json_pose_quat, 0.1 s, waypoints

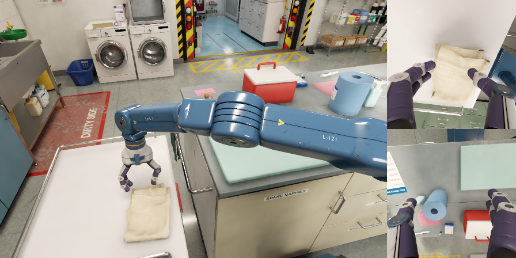R 547 -225 422, 0 0 -100, 0 100 0, 126, tips 0 -75 146, 12 74 147, -12 74 147. L 380 760 100, -14 5 -99, 3 -100 -5, 63, tips 0 39 145, 12 -37 147, -12 -46 147. Camera -136 678 676, 79 -15 -59, -21 -98 -3
{"right": {"position": [0.547, -0.225, 0.422], "rotation": [0.002, 0.000, -1.000, 0.000], "gripper": 0.126, "thumb": [0.000, -0.075, 0.146], "index": [0.012, 0.074, 0.147], "middle": [-0.012, 0.074, 0.147]}, "left": {"position": [0.380, 0.760, 0.100], "rotation": [0.026, -0.997, -0.015, 0.070], "gripper": 0.063, "thumb": [0.000, 0.039, 0.145], "index": [0.012, -0.037, 0.147], "middle": [-0.012, -0.046, 0.147]}}

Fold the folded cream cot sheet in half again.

{"right": {"position": [0.547, -0.225, 0.423], "rotation": [0.001, 0.000, -1.000, 0.000]}, "left": {"position": [0.379, 0.760, 0.100], "gripper": 0.060, "thumb": [0.000, 0.035, 0.145], "index": [0.012, -0.034, 0.146], "middle": [-0.012, -0.041, 0.147]}}
